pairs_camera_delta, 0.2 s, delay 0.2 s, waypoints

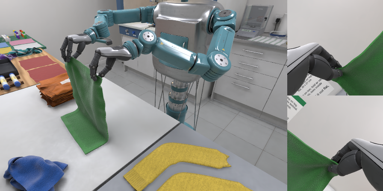R -318 -153 698, -39 92 0, -49 -21 -85, 0, tips 14 36 125, 21 50 125, 4 49 126. L -165 -66 561, -51 85 11, 63 29 72, 0, tips 14 -36 125, 22 -49 125, 4 -49 126. Base. Camera 1364, 0 -84 -54

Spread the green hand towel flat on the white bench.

R: position x=+30 y=+17 z=+47 rotation rx=-2.3 ry=-1.2 rz=+1.3 thumb thumb_x=+2 thumb_y=+15 thumb_z=-5 index index_x=+0 index_y=-9 index_z=-4 middle middle_x=+0 middle_y=-4 middle_z=-3 | L: position x=+30 y=+17 z=+47 rotation rx=-1.7 ry=-1.3 rz=+2.3 thumb thumb_x=+2 thumb_y=-15 thumb_z=-5 index index_x=-1 index_y=+10 index_z=-4 middle middle_x=+0 middle_y=+4 middle_z=-2
